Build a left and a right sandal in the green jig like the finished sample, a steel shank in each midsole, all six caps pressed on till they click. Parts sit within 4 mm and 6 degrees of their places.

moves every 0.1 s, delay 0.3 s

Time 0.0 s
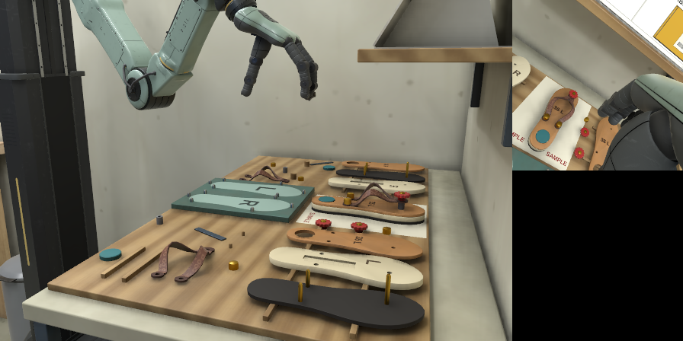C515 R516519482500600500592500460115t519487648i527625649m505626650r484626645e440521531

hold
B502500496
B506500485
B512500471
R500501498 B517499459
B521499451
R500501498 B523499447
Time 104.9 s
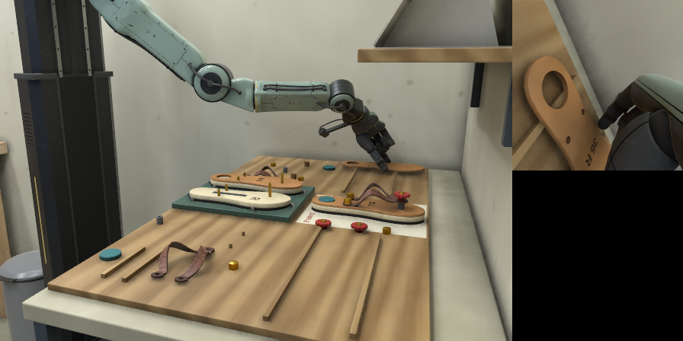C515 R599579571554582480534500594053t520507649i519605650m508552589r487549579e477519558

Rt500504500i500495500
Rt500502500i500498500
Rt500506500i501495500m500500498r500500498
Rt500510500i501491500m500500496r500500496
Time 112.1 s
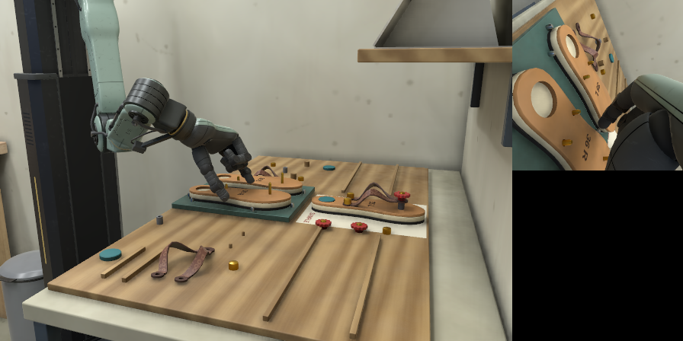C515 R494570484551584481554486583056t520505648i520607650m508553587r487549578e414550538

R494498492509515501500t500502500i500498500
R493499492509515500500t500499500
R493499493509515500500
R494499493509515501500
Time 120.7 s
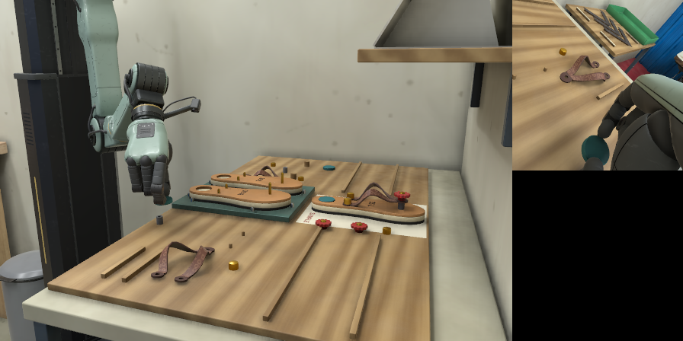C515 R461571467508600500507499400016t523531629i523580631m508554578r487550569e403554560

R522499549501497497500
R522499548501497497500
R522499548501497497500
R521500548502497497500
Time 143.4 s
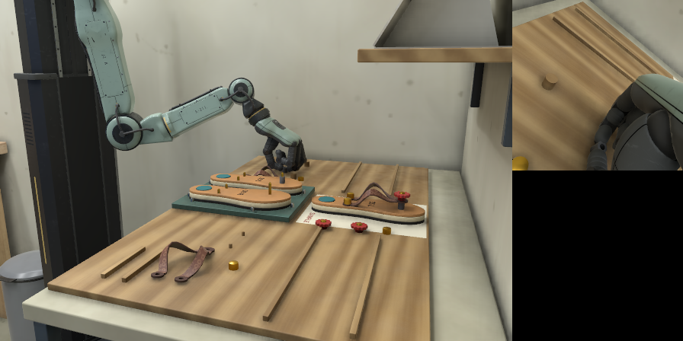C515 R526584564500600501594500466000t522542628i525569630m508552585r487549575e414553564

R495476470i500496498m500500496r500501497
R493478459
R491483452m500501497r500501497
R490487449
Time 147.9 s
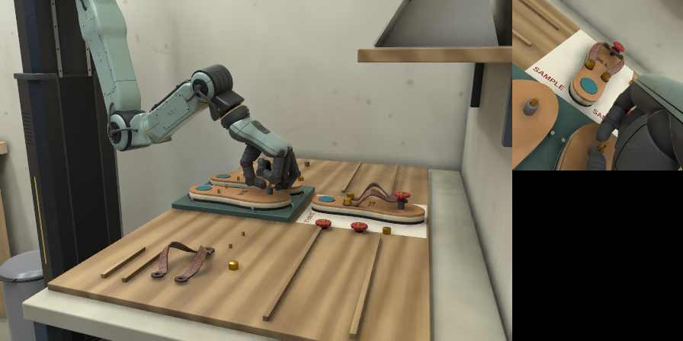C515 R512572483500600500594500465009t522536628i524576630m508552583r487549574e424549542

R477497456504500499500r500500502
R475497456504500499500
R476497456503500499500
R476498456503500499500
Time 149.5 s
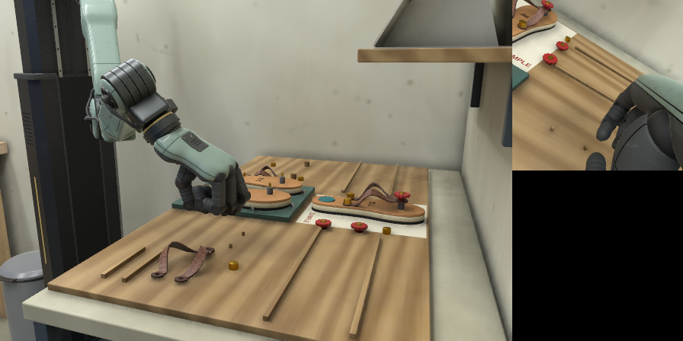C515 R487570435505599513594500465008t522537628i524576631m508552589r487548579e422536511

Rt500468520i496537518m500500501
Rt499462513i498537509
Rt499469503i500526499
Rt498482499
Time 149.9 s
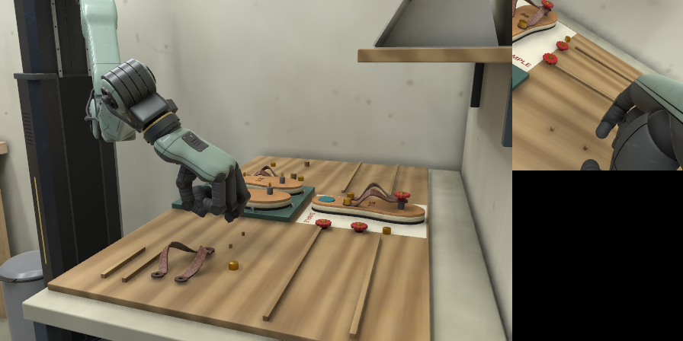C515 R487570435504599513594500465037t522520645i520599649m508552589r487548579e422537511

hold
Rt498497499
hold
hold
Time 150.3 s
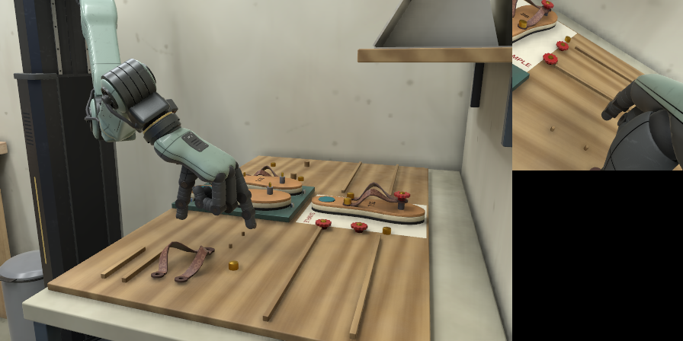C515 R487570435504599513594500465082t520488648i519625648m508552590r487548579e422537511

hold
R497498493501500500500t500508501i500490502
R492495485t500511501i500488502
R487494476502500499500t500513501i500490501
R483496469502499498500t500506500i500494500
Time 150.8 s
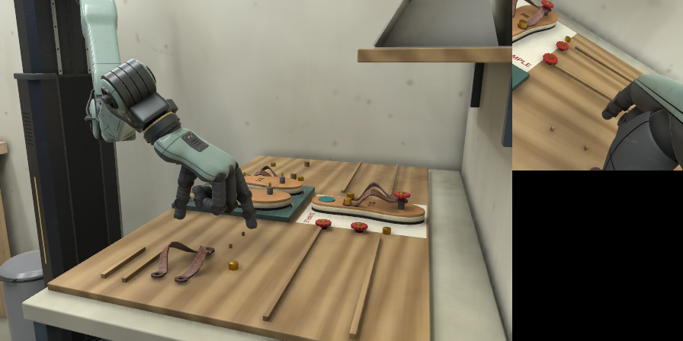C515 R487570435504599513594500465082t519488647i519624648m508552590r487548579e423536509

R482497468502499498500t500505500i500495500
R484498471502500499500t500505501i500495501m500500499
R488500477t500502500i500499500m500501500
R492501485500500500500
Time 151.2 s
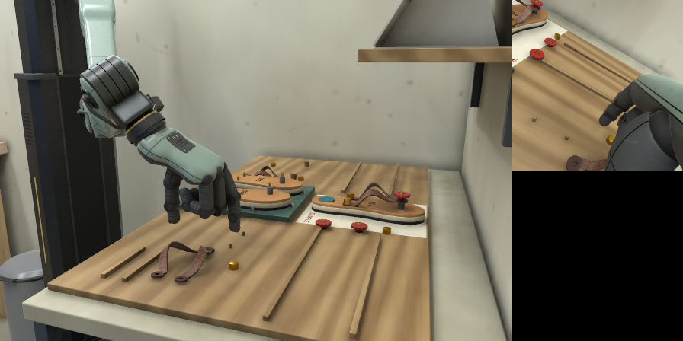C515 R480568422506598517594500466061t520501649i520610650m508552590r487548579e421528499

R496501493500500500500i500501500
hold
hold
hold
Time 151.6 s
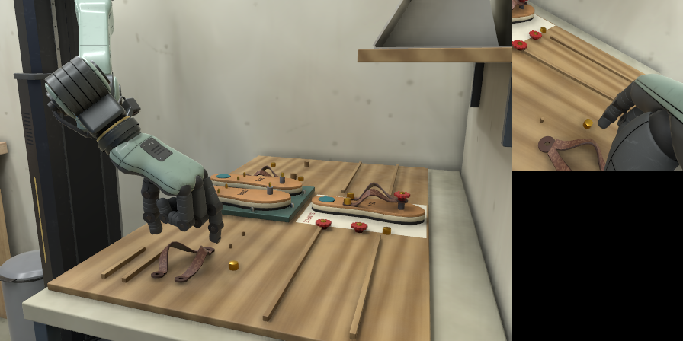C515 R476568415507598519594500466058t520504649i520609650m508553590r487548579e420523492

R500506500500501500500
R499513499
R499516500
R500514500
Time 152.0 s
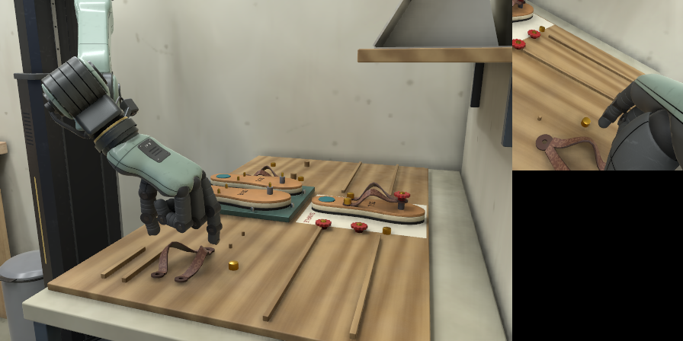C515 R476568415507598518594500466058t520504649i520609650m508553590r487548579e420523492

R500511500
R500507500t500502500
R500503500t500506500i500496500
hold
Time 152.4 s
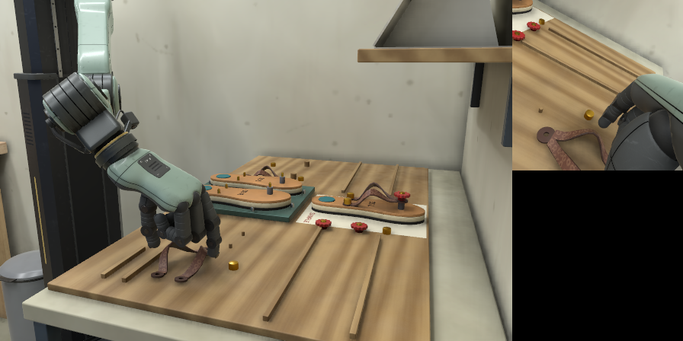C515 R476575415507598519594500465058t520504649i520609650m508553590r487548579e420523493

Rt500505500i500496500
Rt500505500i500496500
Ri500496500
Rt499500500i500501500
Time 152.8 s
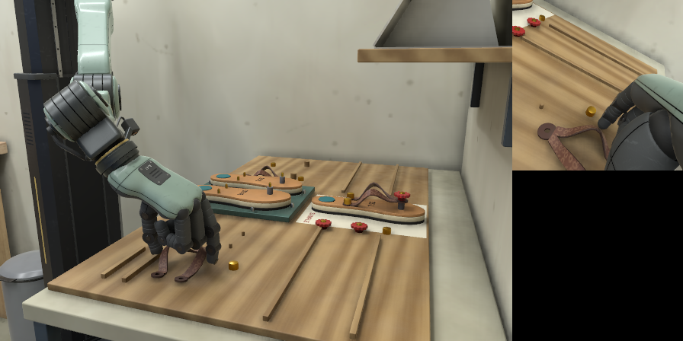C515 R476576414507598518594500465051t520509649i520605650m508553590r487548579e419523493

Rt500504500i500496500m500500499r500500499
Rt501510500i501491500m500499496r500500497
Rt501513500i501487500r500500496
R500493501m500500496r500500496
R501485503500501500500t500514499i501486499m500500496r500500497
R503481511500505500500m500500496r500500497
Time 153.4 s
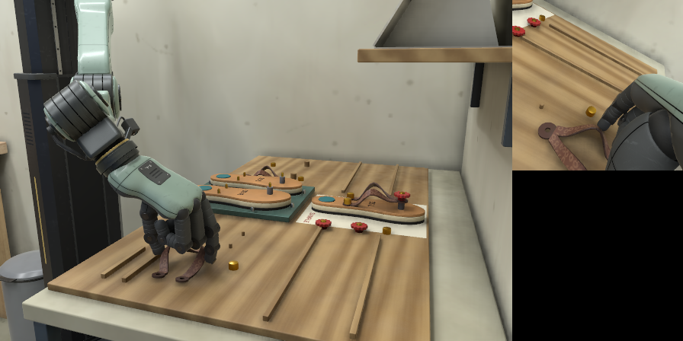C515 R476576415507598518594500465046t520512649i520603650m508552586r487548577e419523493

R505480519499509500500m500500496r500501497
R507481524499510500500t501514499i501487500m500500496r500501497
R509484528499512500500m500500496r500501497
R509488530499514500500
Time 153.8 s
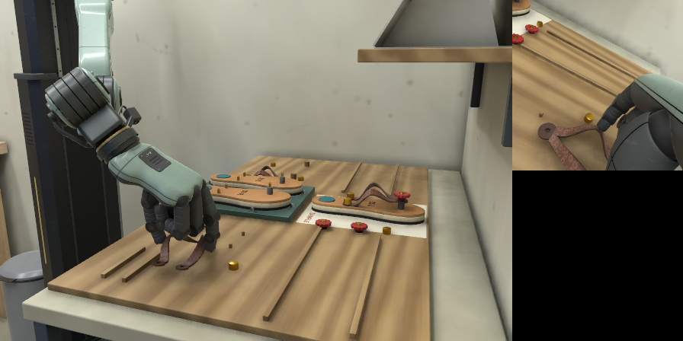C515 R477568419508598517591499458046t519512649i520602650m508552581r487548572e419529499

R510490534499515500500m500501497r500501498
R512491539499517499500
R512492541500518499500m500501499r500501498
R512493541500518499500
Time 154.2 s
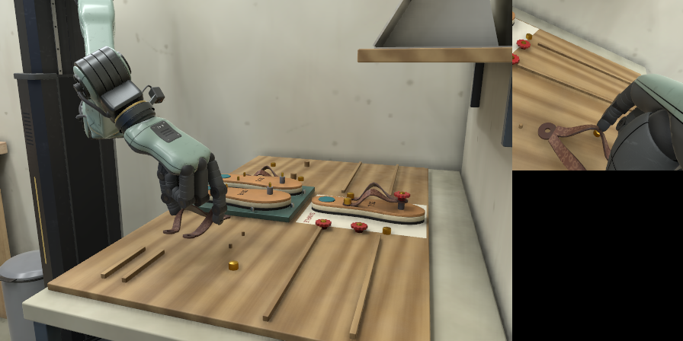C515 R480563430511599513582498443046t519513649i520602650m508552578r487549570e419539514

R512494541500518499500
R512496541500518499500
R512497541500518498500
R512497541500518498500
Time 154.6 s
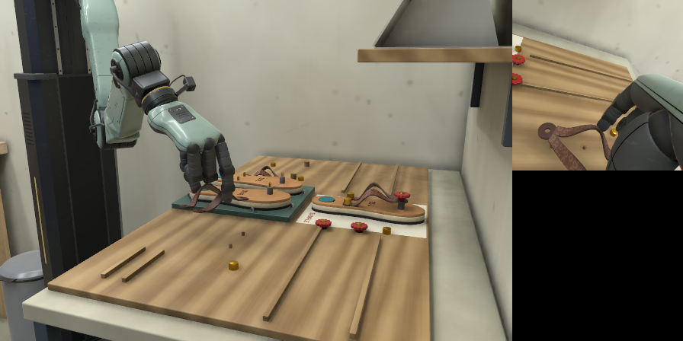C515 R486559448516598508563496422046t519513649i520602650m508554576r487551567e418548533

R512497541501518498500
R512498541501518497500
R513500540501517497500
R513500540501517497500
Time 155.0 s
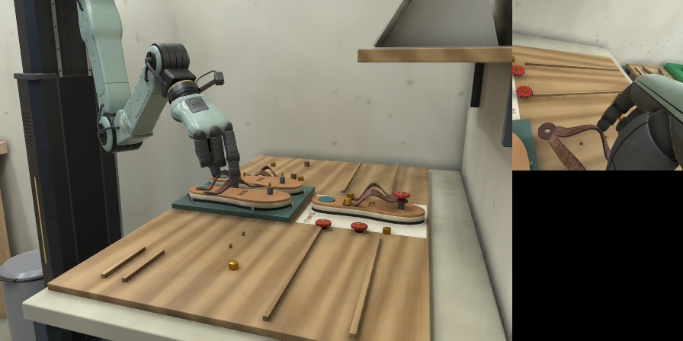C515 R491557467520598502538494408046t519513649i520602650m508554576r487551567e416551547

R512500541502518497500
R512501541502518496500
R512502540502517496500
R512503540503517496500
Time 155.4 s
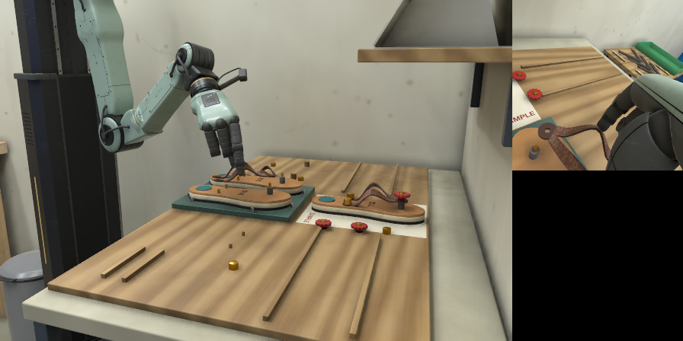C515 R496557485525597496510493401046t519513649i520602650m508554576r487551567e414552555

R512504539503517496500
R512506536503515497500
R510507528503512497500
R507508519502508498500
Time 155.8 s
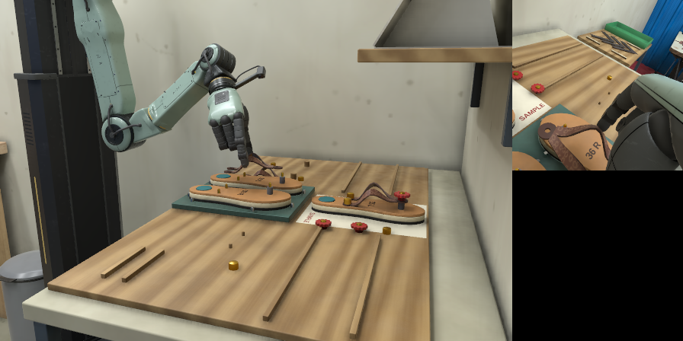C515 R501557503530595490482496402046t519513649i520602650m508554576r487551567e416552559

R504506511502504499500
hold
R500501500
hold
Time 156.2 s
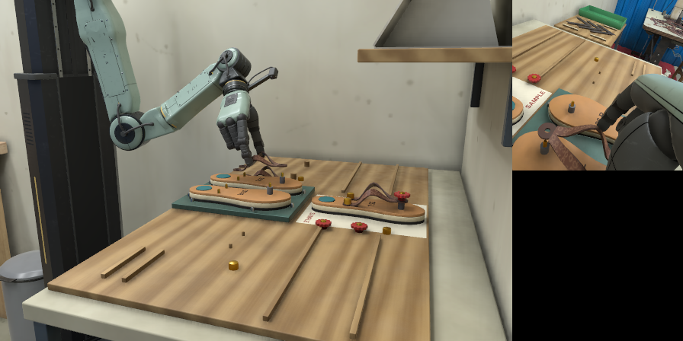C515 R505560514532594487466499406046t519513649i520602650m508554576r487551567e419552561

hold
R500501500501500500500
R500503499501501500500
R500505499502501500500
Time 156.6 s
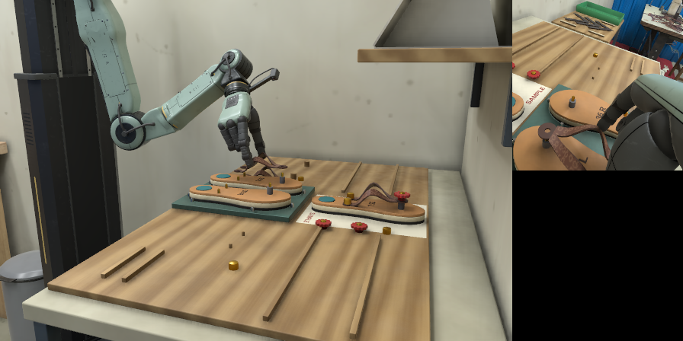C515 R505561514532594488466500406046t519513649i520602650m508554576r487551567e419552561

R500506499
R500505500
R500504500500500499500
R500505500t502513499r500501500
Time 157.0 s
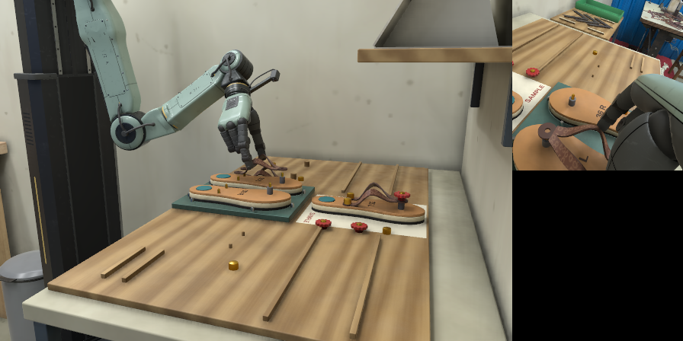C515 R505562514532594490465502406046t519513649i520602650m508554576r487551567e419552560

R500505500
R500505500
R500505500
hold
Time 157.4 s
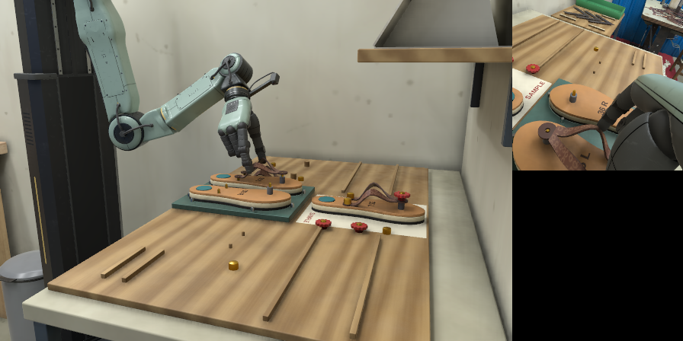C515 R505565514533594490465502406046t520513649i520602650m508554576r487551567e418552561

hold
Rt501511499i500489499
R500500500t500505500i500495500
Rt500499500i500501500
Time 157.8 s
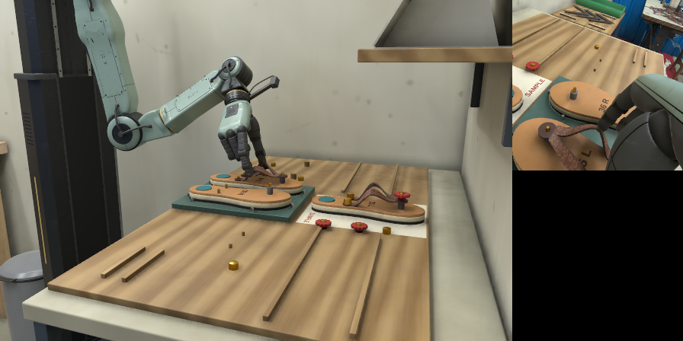C515 R505566514533594490465502406046t520513649i520602650m508554576r487552567e417552561

hold
Rt500499500i500501500
hold
Rt500498500i500502500
R500498500
R500491500t500494500i500505500m500499503r500499502
R500484502t500494500m500499507r500499506
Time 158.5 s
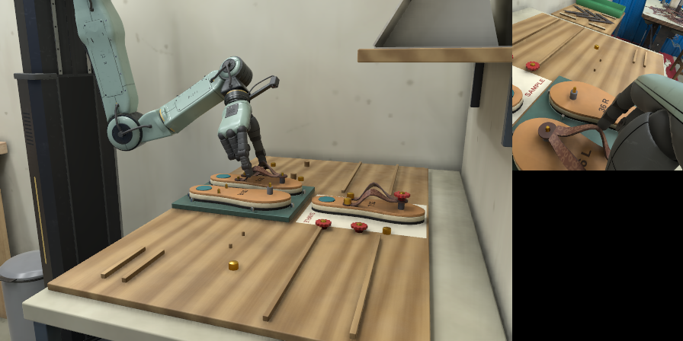C515 R505566514533594490465502406050t520510649i520605650m508554576r487552567e417552561

R501482511i500502500m500498509r500499506
R502485523499500498500m500500507r500499507
R504497537498500497500t499499500m500500506r500499506
R504510547497500496500m500501504r500498505
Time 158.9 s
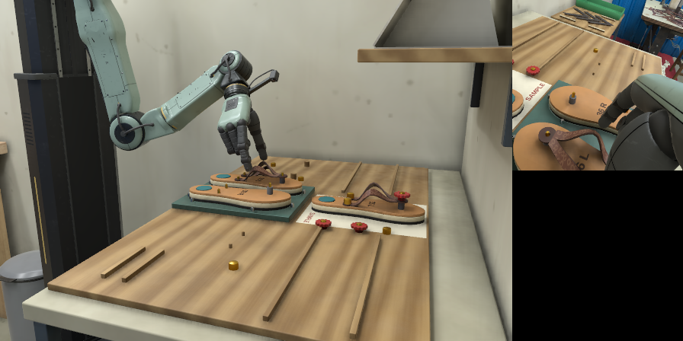C515 R505559518534594490465502406057t520504649i520609650m508552584r487550573e420552561

R504516548497499496500r500499503
R504517542498499496500
R503516529
R502514517500500499500
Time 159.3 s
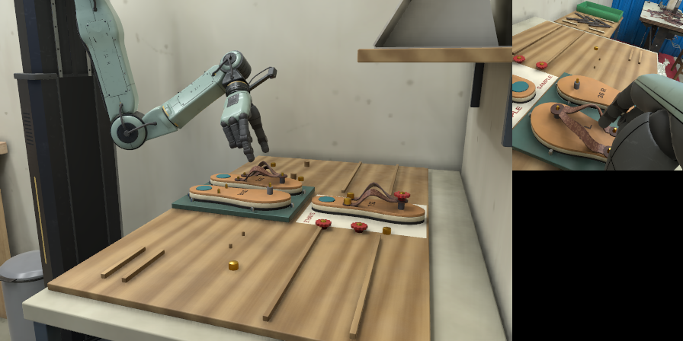C515 R507563537539591485465500406059t519503649i520609650m508553589r487548579e416552565

R501509508
hold
hold
hold
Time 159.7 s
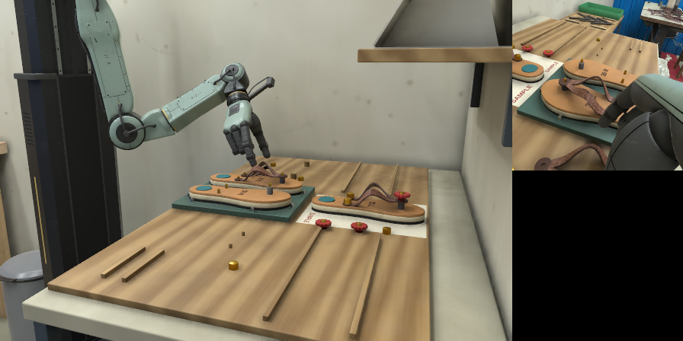C515 R507568544541590484465499406059t519503649i520609650m508553589r487548580e414553566

R500507499500499499500
R501514499500498499500
R500515500
R500514500
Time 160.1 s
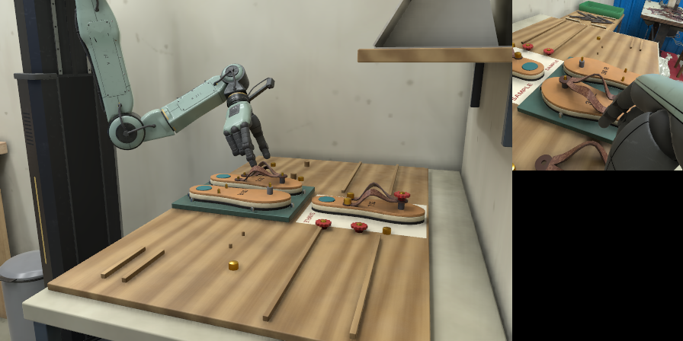C515 R507569544541590485466500406059t519503649i520609650m508553589r487548580e413553566

R500511500
R500506500t500501500i500499500
R500503500t500504500i500495500
R499502500
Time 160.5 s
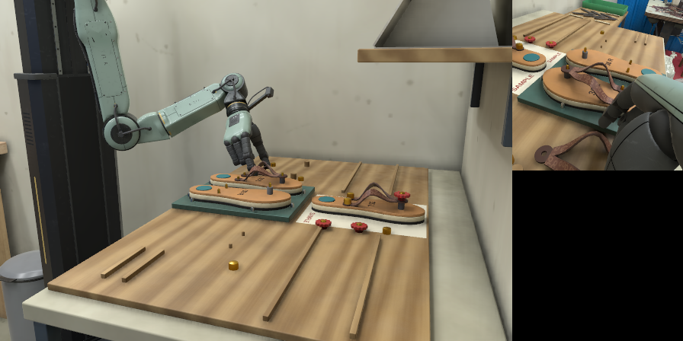C515 R508575544542590485467500406059t519503649i520609650m508553589r487548580e411553565

Rt500504500i500495500
R500500500t500504500i500495500
Rt500504500i500495500
Rt500504500i500495500
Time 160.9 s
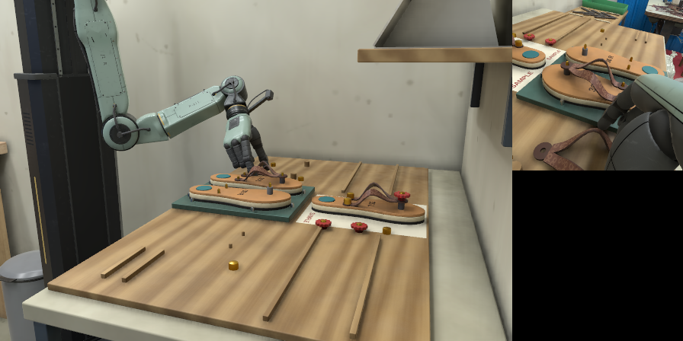C515 R507576544542590485467500406052t519507649i520604650m508553589r487548580e410553565

Rt500502500i500497500
Rt500507500i500493500m500500497r500500497
R500499500t500512500i501488500m500500496r500500496
R500493500t500513500m500500496
R500485498t501514499i502487499m500500496r500500497
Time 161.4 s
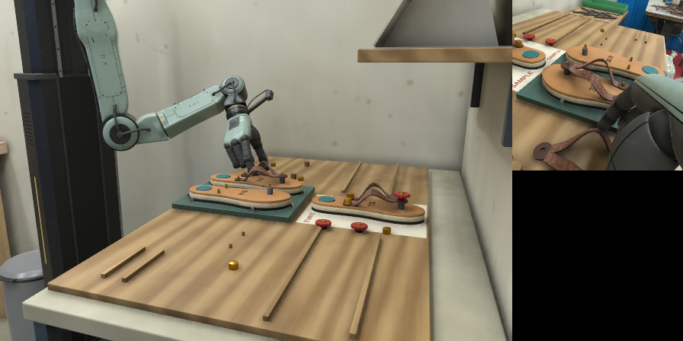C515 R507576544542590485467500406048t519509649i519600650m508553587r487549578e410553565

R498475492500500499500i501487499m500500496r500500497
R496468485m500500496r500500497
R493469473499500498500m500500496r500501497
R491473463499501497500m500500496r500501497
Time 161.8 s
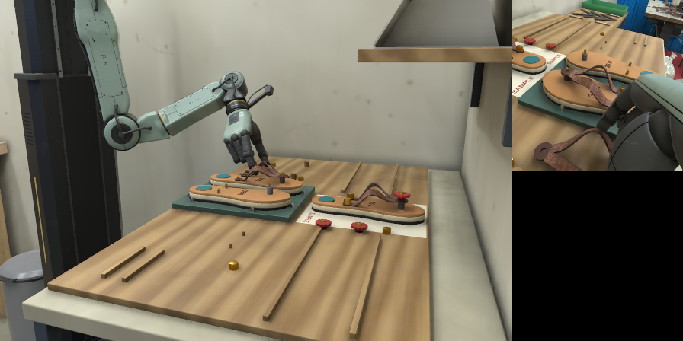C515 R507570542542589485467500406047t520510649i520599650m508553583r487549574e411553565

R489480457498501497500
R488485454498501497500m500501497r500501497
R488490452498501496500
R488495452498500496500
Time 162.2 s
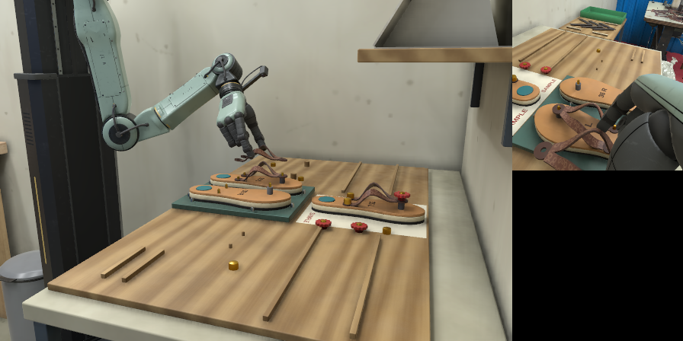C515 R504558527545588485467501406047t520510649i519599650m508553578r487550570e411553563

R488499452497500496500r500502499
R488503453497501496500
R489507457498501497500
R490511464498501497500
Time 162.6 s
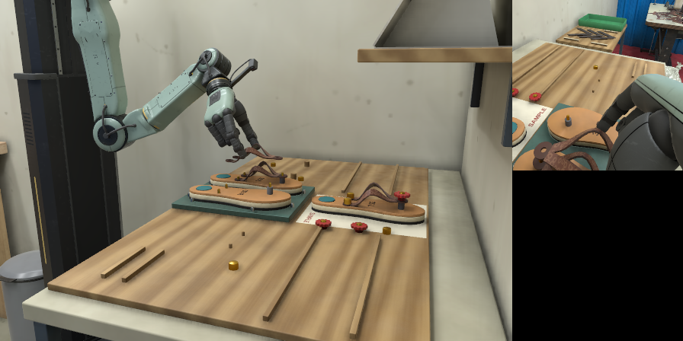C515 R498555503551584483467501406048t520510649i519599650m508554576r487552568e406554562

R493514476
R497514487
R499509495499501499500
hold
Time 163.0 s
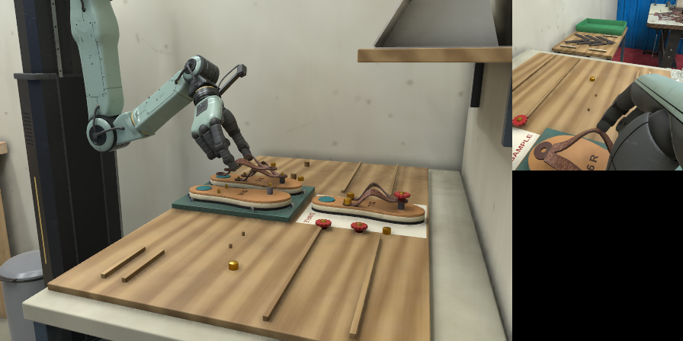C515 R495559489554582481466501406048t520510649i519599650m508554576r487552568e402554562

R500501500
hold
hold
R500501499501499500500
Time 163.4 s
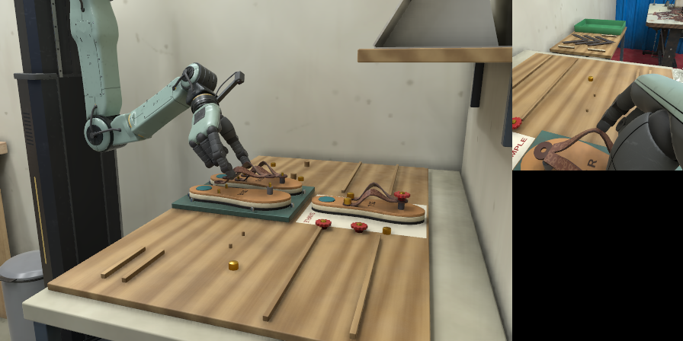C515 R495561488554582480465500406048t520510649i519599650m508554576r487552568e401554563

R500502499502498500500
R500504499
R500505500501499500500
R499506500t499514499
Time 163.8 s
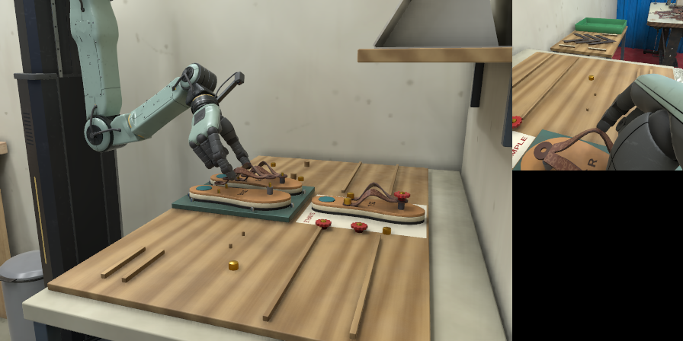C515 R495561488554582482467502406048t520510649i519599650m508554576r487552568e401554563

R499505500
R500505500
R500505500
R500505500
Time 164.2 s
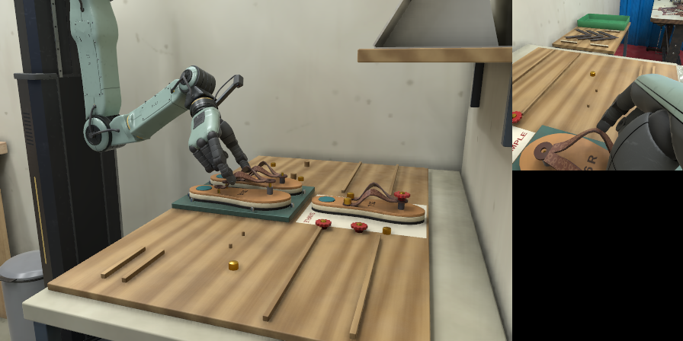C515 R495564488554582484468502405048t519510648i519599650m508554576r487552568e400554563

R500505500
R500504500
hold
hold
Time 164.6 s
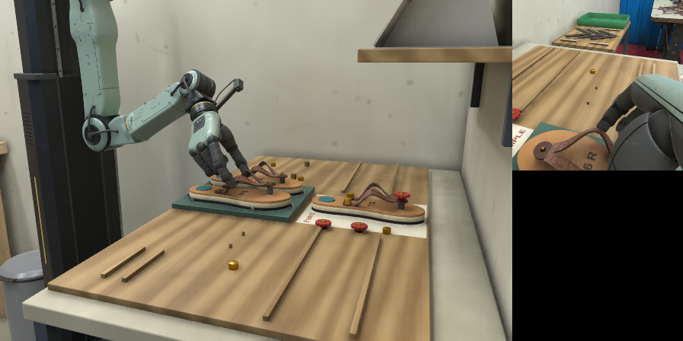C515 R495566488555582483468502405048t519510648i519599650m508554576r487552568e399554564

R500500500t501507500i501494500
Rt499500500i500499500
Rt500499500i500501500
hold
Rt500499500i500501500
Ri500501500
Rt500495500i500505500m500500501r500500501
R500498500t500498500i500503500m500499504r500498503
R500493500t500496500i500505500m500499506r500498505
R500487500t501499500i500502500m500499508r500497507
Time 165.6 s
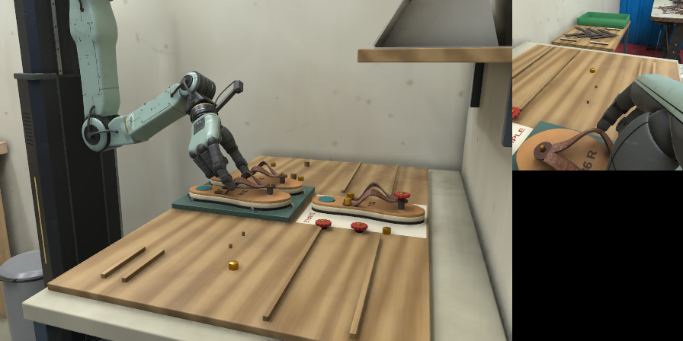C515 R495567488554582483468502405053t519507648i519603650m508554576r487552568e399554564

R500484500i500502500m500500507r500499506
R500484500m500500506r500499506
R500491500m500500504
hold
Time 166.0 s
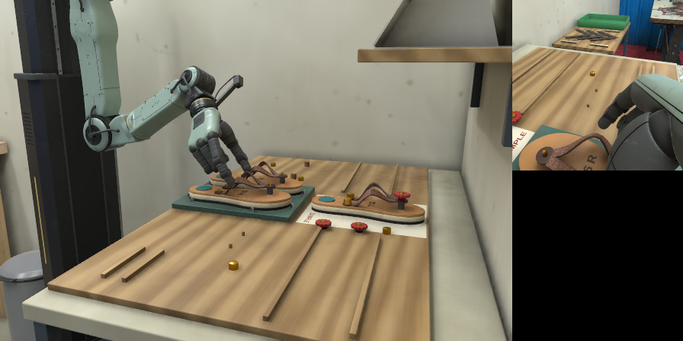C515 R495561488555582483468502405057t519504649i519607650m508552585r487549575e401554563

Rr500500501
Rm500500501
hold
Rt500499500i500503500
Rt500493501i500509500
Rt500487500i500513499
Rt500486499i500512499
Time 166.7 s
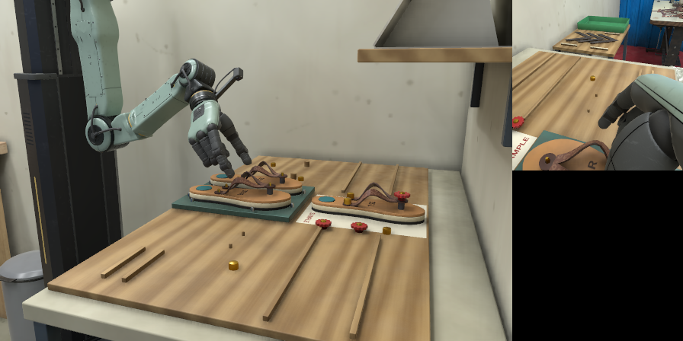C515 R495559488555582483468502405059t520503649i519610650m508552589r487549579e402554562

Rt500491498i500508498
hold
hold
Rt500499500
